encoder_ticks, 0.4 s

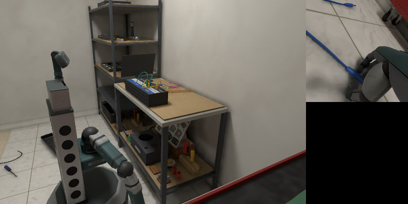R joints 69 105 59 -19 0, 279 -517 -3, -1 3 -100, 36 -93 -3, 10, tips 17 29 107, 18 65 108, 7 43 74. Torso joints 177. Base. Camera -190 -1230 1339, 48 80 -35, 86 -51 0
2828,3239,2721,1828,2052,10,17,29,107,18,65,108,7,43,74,177,0,0,2048

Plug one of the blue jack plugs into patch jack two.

2828,3248,2708,1833,2051,11,17,29,107,18,65,108,7,43,75,177,0,0,2048
